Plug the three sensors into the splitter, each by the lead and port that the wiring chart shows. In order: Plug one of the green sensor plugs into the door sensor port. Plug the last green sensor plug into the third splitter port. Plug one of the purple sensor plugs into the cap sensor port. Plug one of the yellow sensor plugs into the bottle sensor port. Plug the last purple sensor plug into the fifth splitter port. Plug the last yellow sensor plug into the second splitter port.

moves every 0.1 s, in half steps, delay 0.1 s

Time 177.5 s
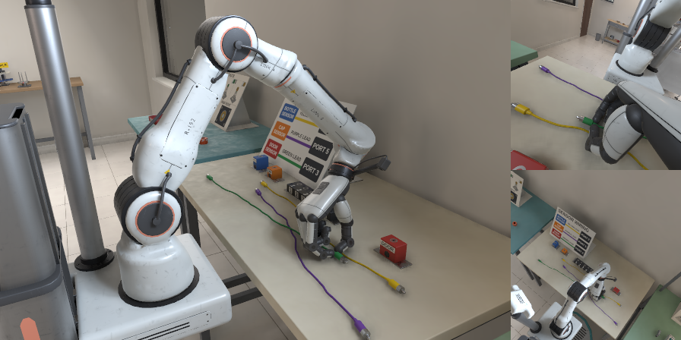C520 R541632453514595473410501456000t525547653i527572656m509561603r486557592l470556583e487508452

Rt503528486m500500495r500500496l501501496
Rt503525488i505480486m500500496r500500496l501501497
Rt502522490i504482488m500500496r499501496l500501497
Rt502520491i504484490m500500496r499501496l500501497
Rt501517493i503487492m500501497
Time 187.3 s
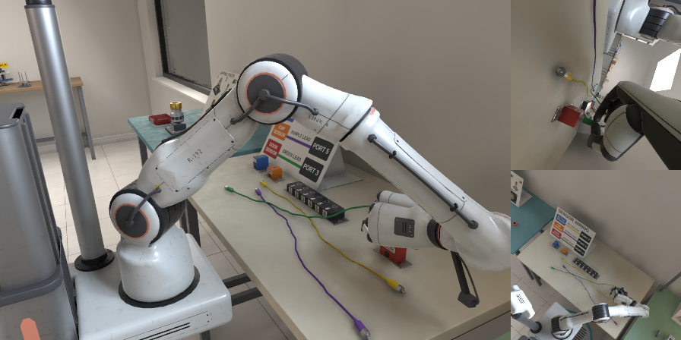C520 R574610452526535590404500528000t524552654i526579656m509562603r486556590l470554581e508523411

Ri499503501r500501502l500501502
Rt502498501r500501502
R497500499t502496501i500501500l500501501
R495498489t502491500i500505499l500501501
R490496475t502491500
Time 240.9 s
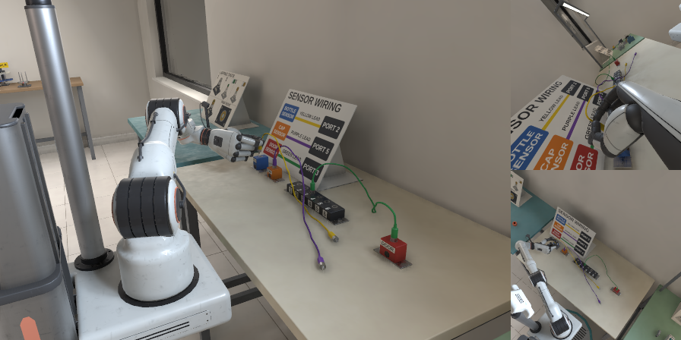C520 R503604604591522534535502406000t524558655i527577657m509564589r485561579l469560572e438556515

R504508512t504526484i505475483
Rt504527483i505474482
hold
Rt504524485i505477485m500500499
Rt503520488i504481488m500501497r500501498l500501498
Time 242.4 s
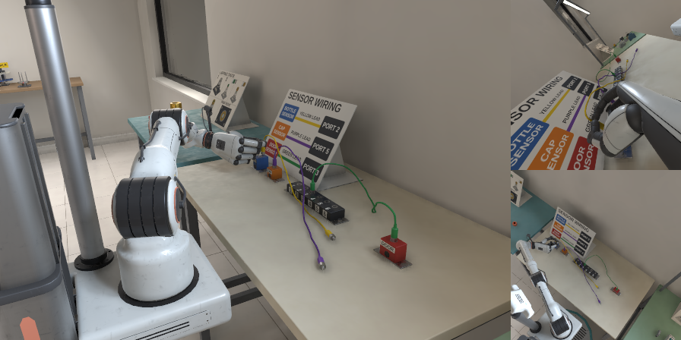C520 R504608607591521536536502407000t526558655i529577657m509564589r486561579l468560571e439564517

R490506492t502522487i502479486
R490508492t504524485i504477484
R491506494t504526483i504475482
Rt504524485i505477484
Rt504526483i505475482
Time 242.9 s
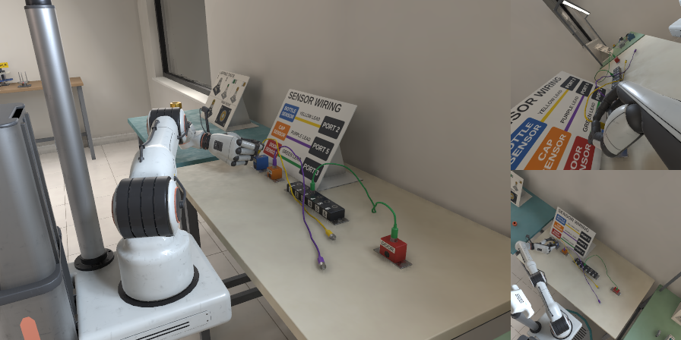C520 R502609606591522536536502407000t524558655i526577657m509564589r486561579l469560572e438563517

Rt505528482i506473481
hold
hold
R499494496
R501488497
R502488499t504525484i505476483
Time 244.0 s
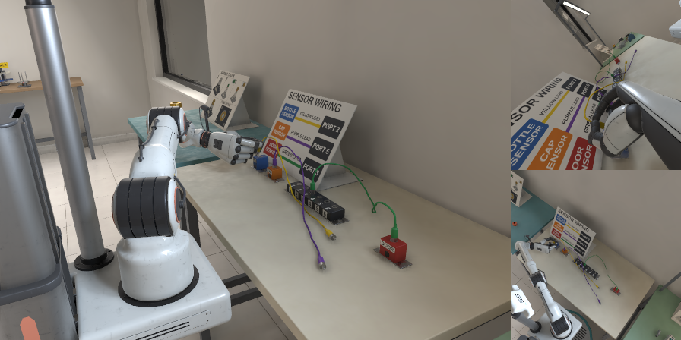C520 R501607606591522535536502407000t525558655i527576658m509565586r486562577l468561570e438562517

Rr500499501l501499502
R498488497
R494474495
R492466491502502506500
R494466487500504514500
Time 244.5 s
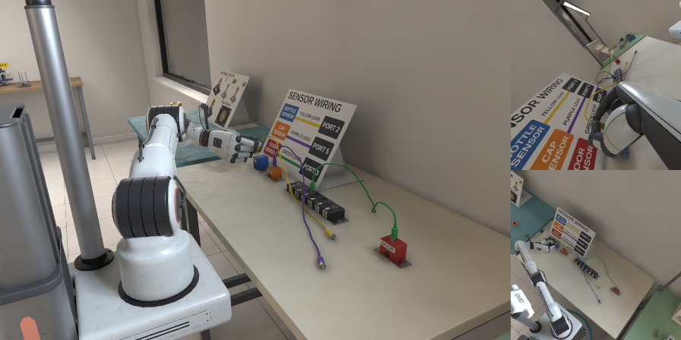C520 R501605606591521535536502407000t524558655i526577658m509565588r486561579l468559572e438561516

R495468482499506523500m500499501
R493470473499508530500t502515491i503485491
R488474465499510534500
R484480460499512537500t503518489i504483489
R482490456499514537500t503521488i504480487
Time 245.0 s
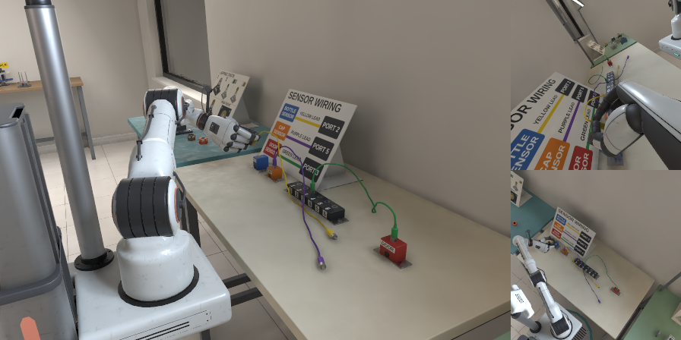C520 R498598600586541530529509405000t524558655i526576658m509564588r486561579l468559572e439548512

R483496454499516534500t504523486i505478485
R482504449499518534500t505526484i506476483
R481508448499518534500t505528482i506473481
R481512448498518533500
R480516450497520534500
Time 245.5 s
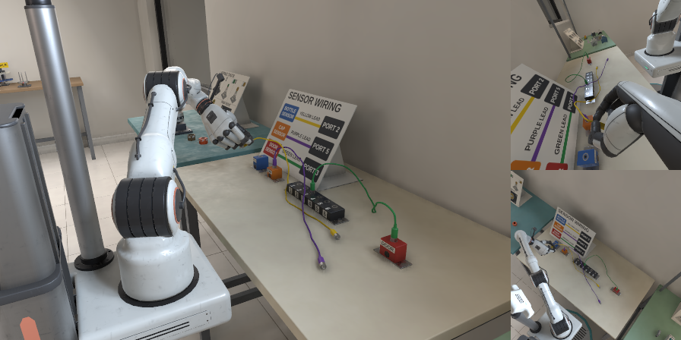C520 R492600588572567518511515402000t524558655i526576658m509564589r486561579l468559572e442537506

R482522449497520534500
R483526454496520532500
R484530455496522532500
R485538457496522532500
R488546462494522531500
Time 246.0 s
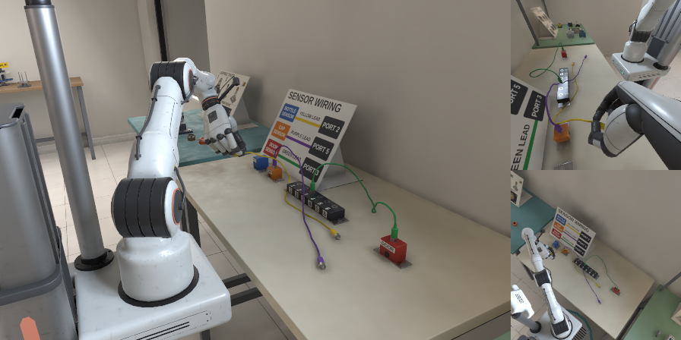C520 R486607575551586505488512401000t524558656i526576658m509564589r486561579l468559572e448531503

R490552468493520529500
R493554476494518526500
R496548481494516523500
R499532488496510515500
R499512496
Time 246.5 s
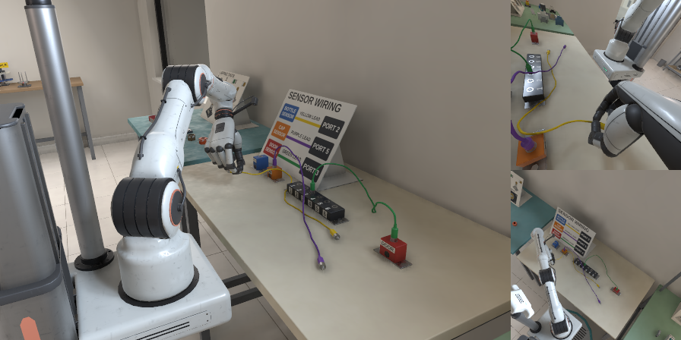C520 R482621567527596492469501405000t524558656i526576658m509564589r486561579l468559572e456535504

R499500498501500502500t505526483i506475482
Rt504523486i505478485m500501499r500501499l501501499
Rt503518489i504482489m500501497r499502498l500501498
R499504498t502514492i503486492m500501498l500501499
R499514498m499500500r499500500
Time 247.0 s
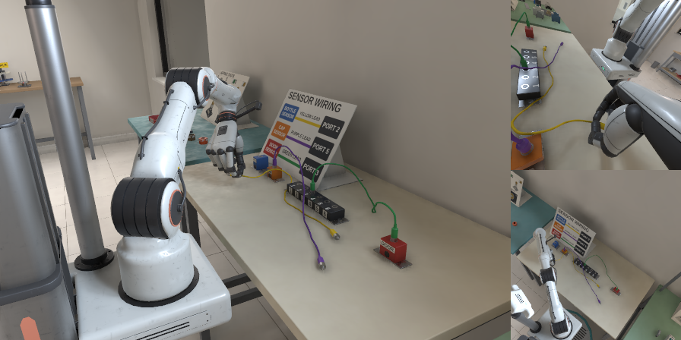C520 R482623566524597492467500406000t524558656i526576658m509565587r486562578l468560571e457536505

R499520496m500500502r500499501l501499501
R499522496
R499522498
R499522498l501500501
R499514498t501511493i501489493m500499502r500499502l501499502
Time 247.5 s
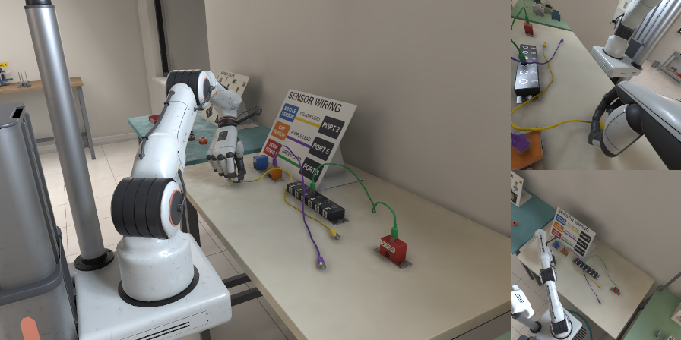C520 R482628566525597491467500406000t525558656i528576658m509565588r485561578l468560571e457538506

R501504497t500500497i499500496m500499507r500499505l501499504
Rt500489499i499511498m499498514r500499508l501498507
Rt500485502i498514500m499499509r500498508l501498507
Rt500485501i498512501m500500505
Rt500493500m500500503r500500503l501500502
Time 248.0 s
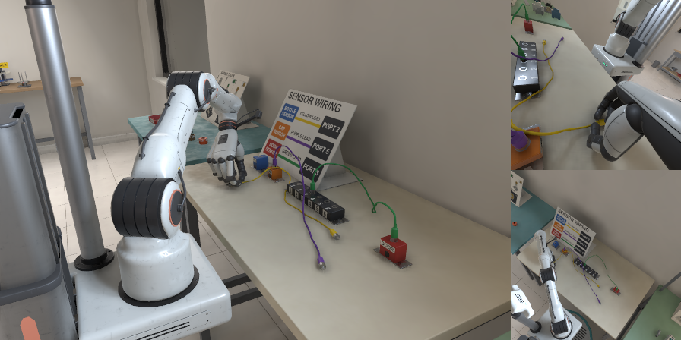C520 R482631566525597492467500406004t525549655i526586656m509562600r486559587l469557579e457538506

Rt500499499i500501500m500500503r500500503l501500502
Rm500500503r500500503l501500502
R499482498i500499500m500500502l500500502
R499460496m500500502r500499502l500500502
R499444496
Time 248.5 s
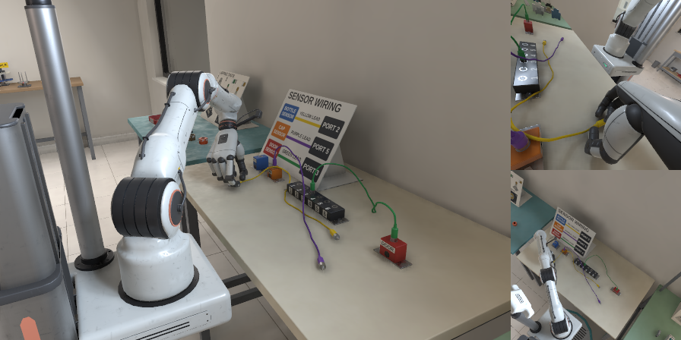C520 R482629566524597492467500406013t524543654i525591657m509562604r486559592l469556583e457538506

R499442496m500500501l501499501
R499456498r500499501l501499501
R499482498
hold
hold
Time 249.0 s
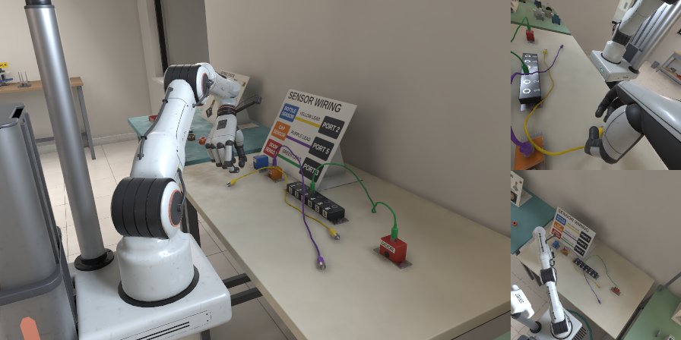C520 R482618566524597492467501406012t524543655i525591656m509562605r486557594l470555585e456534504

hold
hold
R502494499502494503500
R502490499503486508500
R503486501505478511500
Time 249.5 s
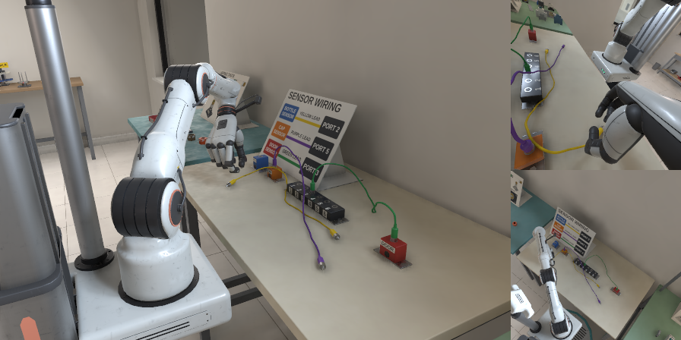C520 R482618567523597493470500404012t524543655i525591656m509562605r486557594l470555585e456534504

R502484503506472513500
R502480503505468514500
R502480503505468514500
R502480503506468515500
R502480503506466515500
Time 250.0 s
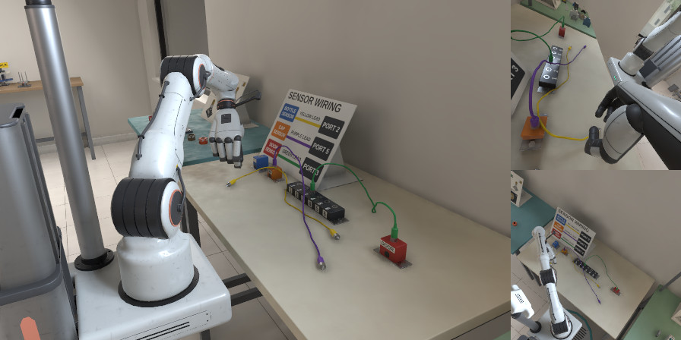C520 R482614568510599503497503400012t524543655i525591656m509562605r486557594l470555585e456528500

R502480503506464515500
R503482505506466515500
R503480505506466515500
R503482505505466514500
R503480505506466513500
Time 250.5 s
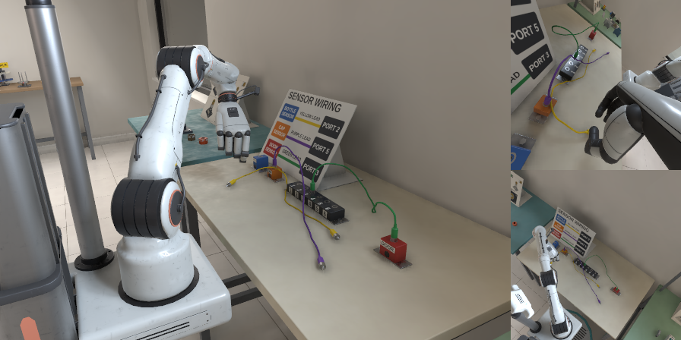C520 R482609571492599508529510405012t524543655i525591656m509562605r486557594l470555585e455523495

R502484503506466513500
R502482503506466515500
R502482503506466515500
R503484505506466513500
R501484504508466512500
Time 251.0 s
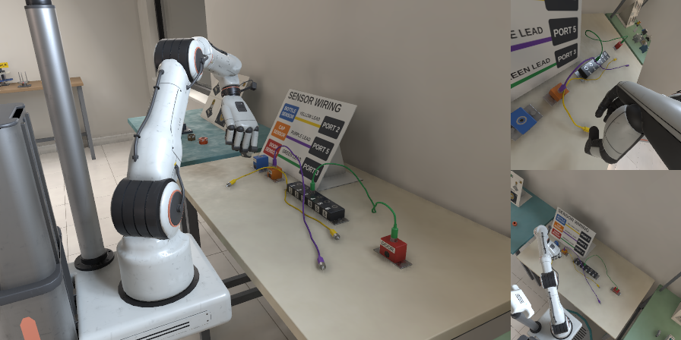C520 R482605573475597508556521420012t524543655i525591656m509562605r486557594l470555585e456518490

R501484504506466513500
R502484503506464513500
R502486503508464512500
R502486503508466512500
R501486504508466512500
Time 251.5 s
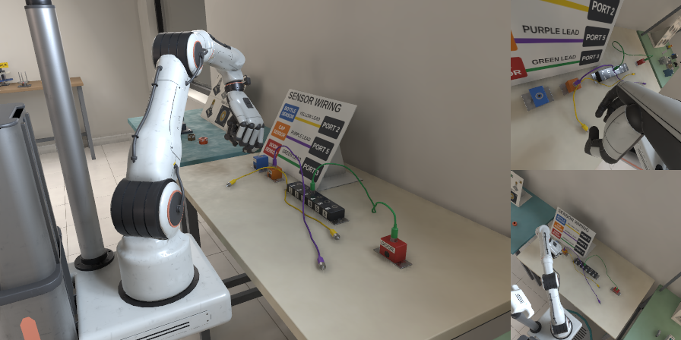C520 R482601574462592503576533444012t524543655i525591656m509562605r486557594l470555585e457514486

R499488503508464512500
R499488503507466510500
R499488503507466510500
R499490503510466510500
R501490502510464510500
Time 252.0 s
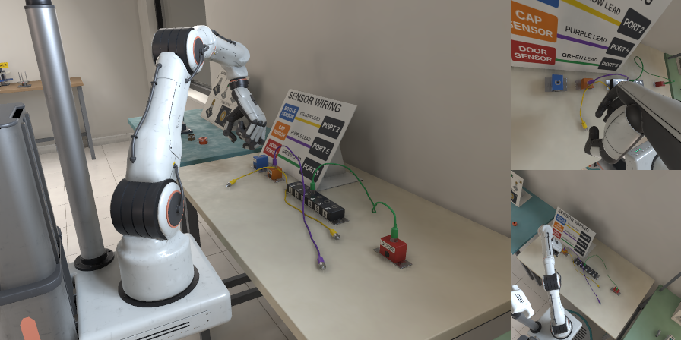C520 R481598575452587494585545474012t524543655i525591656m509562605r486557594l470555585e458512483

R500490500508466509500
R498490501508464509500
R498492501510466508500
R498494501510466508500
R498496501510466508500
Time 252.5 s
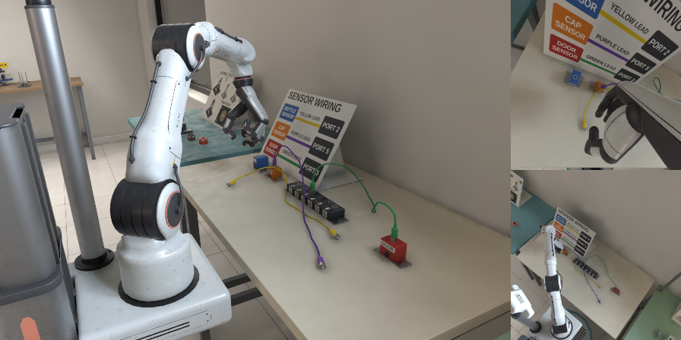C520 R481596576448584483584554507012t524543655i525591656m509562605r486557594l470555585e459510480

R498496501510466508500
R500496500510464508500
R499496498510464508500
R499498498512466506500
R497500499512466506500
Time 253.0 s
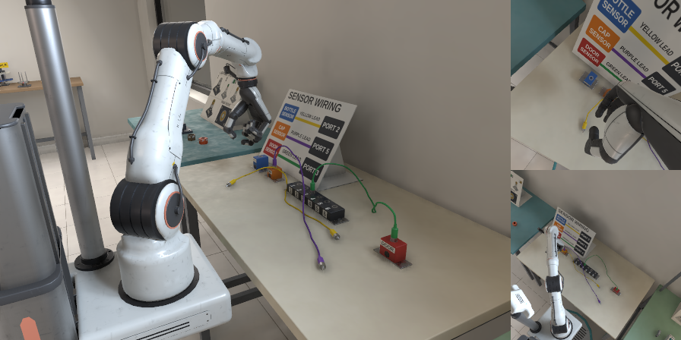C520 R481596576449581472572558539012t524543655i525591656m509562605r486557594l470555585e460509478

R497502499512464506500
R499504498512466506500
R499504498513466505500
R499504498513466505500
R499506498513466505500
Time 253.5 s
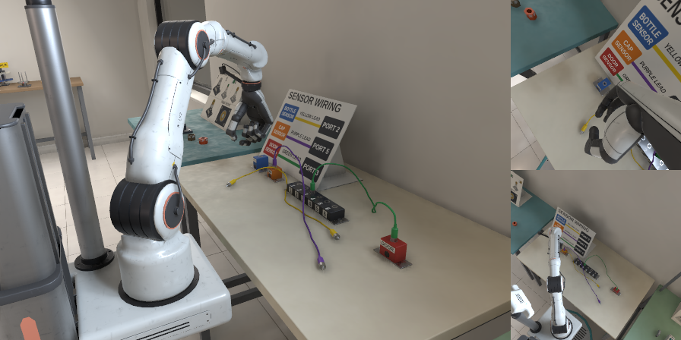C520 R480597576455582464550556566012t524543655i525591656m509562605r486557594l470555585e461509476

R499508498513466505500
R499510498513466505500
R498510497515466504500
R499512496514466503500
R499510496514468503500
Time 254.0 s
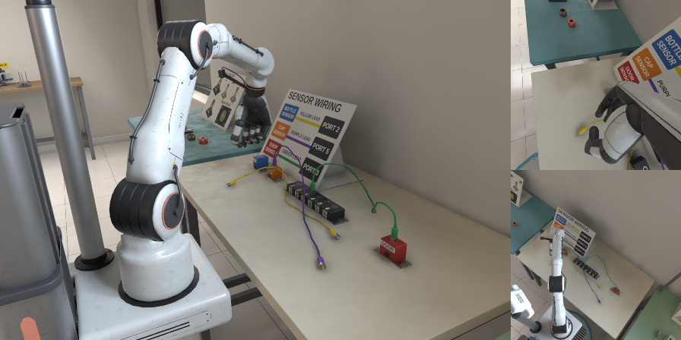C520 R481600576464585461521548585012t524543655i525591656m509562605r486557594l470555585e463509476

R499506496509482503500
R501500497
R499498498500500500500
hold
hold
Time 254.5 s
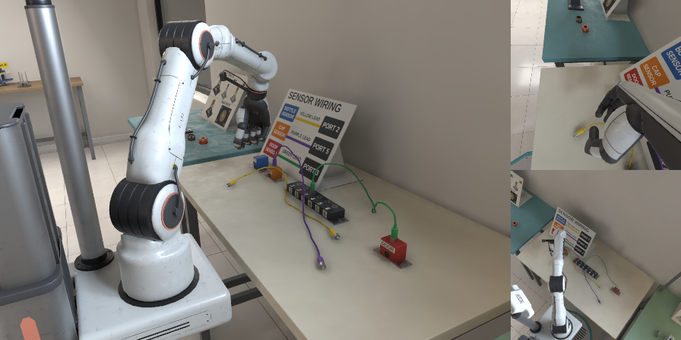C520 R481602576468586461510544589012t524543655i525591656m509562605r486557594l470555585e464509476

hold
hold
R501504497507486500500
R499512496514470503500
R498516494517466503500
R499518496516466501500
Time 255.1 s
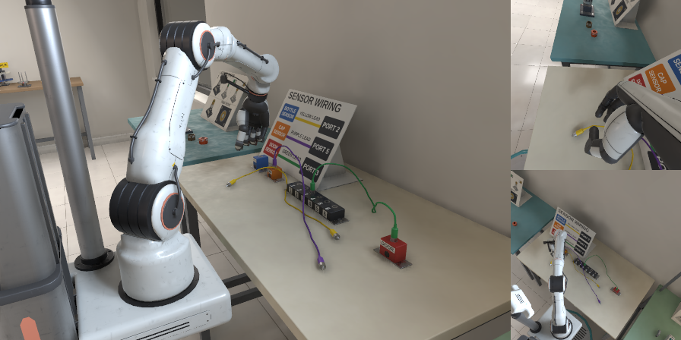C520 R481604576472588462497538592012t524543655i525591656m509562605r486557594l470555585e464509476

R499518496516466501500
R499520496516466501500
R498520494518466502500
R498520494518466502500
R498520494519468499500
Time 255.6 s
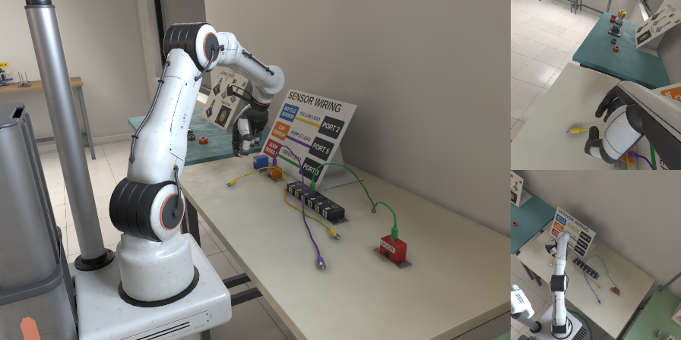C520 R481610575482594469466523591012t524543655i525591656m509562605r486557594l470555585e466510477

R498522494519468499500
R498524494520468501500
R500524493520468501500
R498524494519468499500
R498522494519470499500
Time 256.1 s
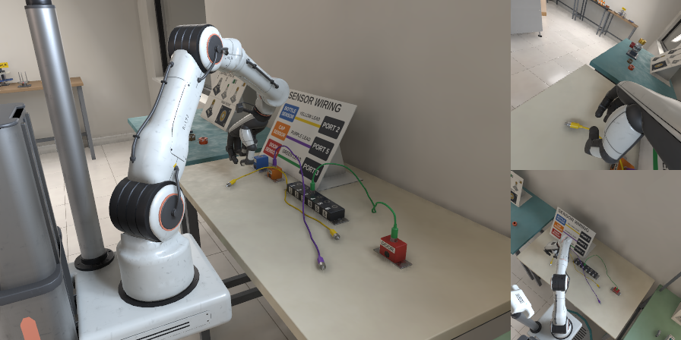C520 R482617575490598483439508579012t524543655i525591656m509562605r486557594l470555585e468511477

R498518494516476499500
R498514494512482499500
R498506497507490500500
hold
hold
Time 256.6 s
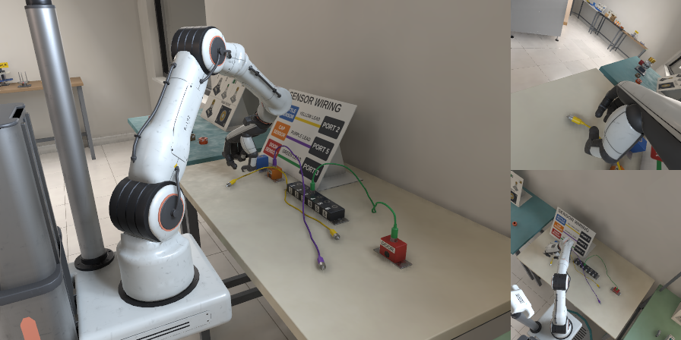C520 R481621575493600493426500567012t524543655i525591656m509562605r486557594l470555585e470512478

R501498497
R499500496
R493506490498500501500
R486514483
R485522481497498502500
R487524485
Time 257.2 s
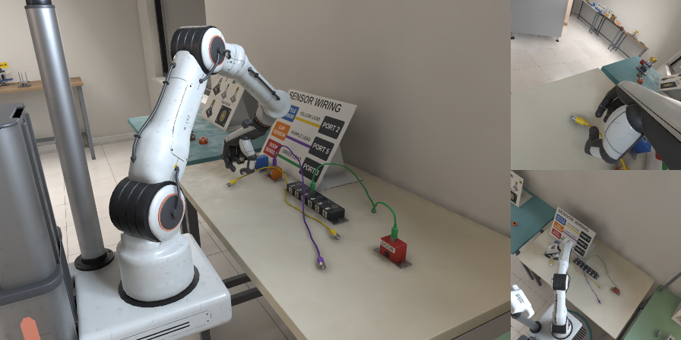C520 R479624573492599492426500567012t524543655i525591656m509562605r486557594l470555585e470512477

R492524491498500501500
R495522493498500501500
R498516494
R499510496
R499504498
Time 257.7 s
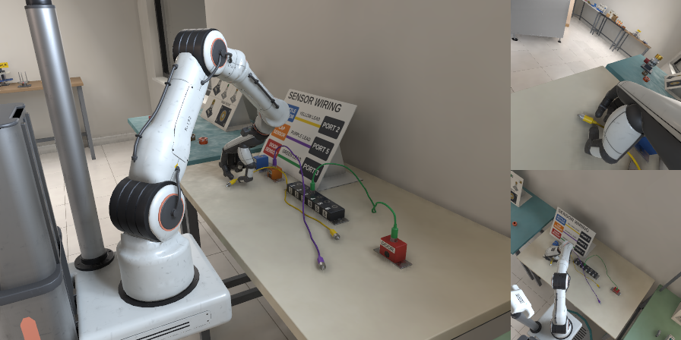C520 R478630571491599490426500567012t524543655i525591656m509562605r486557594l470555585e470513479

R499504498
hold
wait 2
Rt500505500i500495500
hold
Ri501495500
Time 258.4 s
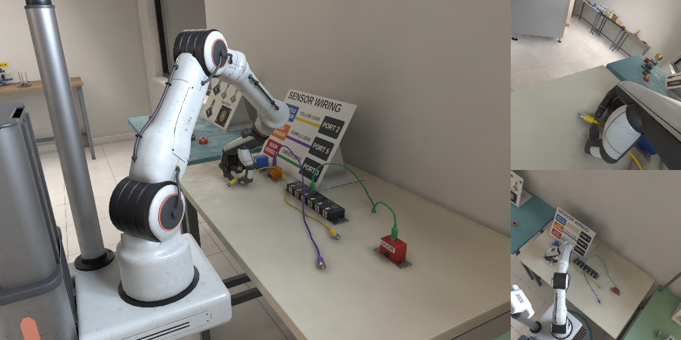C520 R478631571491599490426500567010t524544655i525590657m509562605r486557594l470555585e471514480

Rt500502500i501495500
Rt500502500i501495500
Rt500502500i500495500
Rt500503500i500495500
Rt500504500i500495500
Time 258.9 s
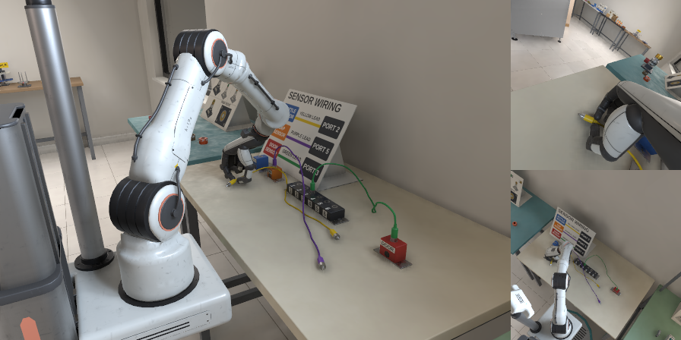C520 R478631571491599490426500567001t524549655i526582657m509562605r486557594l470555585e471513480

Rt500504500i501495500
Rt500504500i501495500
Rt500500499i500498499
Rt501511494i502489493m500500498r500500498l500500498
Rt503521489i504480487m500499495r500500496l501500496
